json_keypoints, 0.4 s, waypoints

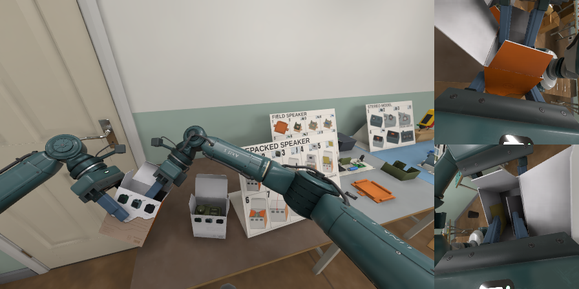R 357 206 195, -57 58 -59, 80 21 -56, 27. L 345 249 179, -24 -68 -69, -87 -16 47, 65. Base. Camera 119 6 515, 86 5 -51, 6 -100 0
{"right": {"points": [425.3, 137.1, 266.0, 338.7, 201.2, 208.3, 376.2, 211.1, 182.0]}, "left": {"points": [374.7, 331.2, 261.0, 308.7, 242.2, 198.4, 382.2, 255.9, 158.7]}, "base": [0.0, 0.0, 0.000]}

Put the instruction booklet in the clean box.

{"right": {"points": [426.7, 126.7, 258.8, 371.8, 205.7, 185.3, 402.7, 213.3, 177.7]}, "left": {"points": [382.5, 321.3, 271.4, 338.7, 245.2, 179.8, 417.6, 262.1, 164.8]}}
